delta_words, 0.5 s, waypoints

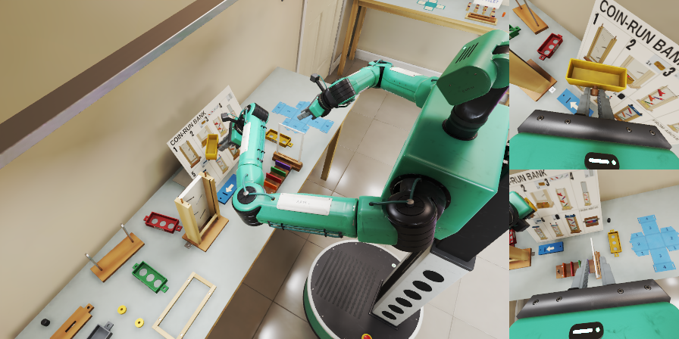R 181 846 954, -53 78 33, 53 0 85, 22. L -134 932 868, -65 76 1, 1 0 100, 15. Base. Camera 1936, 0 78 63, 100 1 0

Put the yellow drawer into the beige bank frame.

R right 0 L right 69 down 59 near 152 cw 11 close 5 B500500500
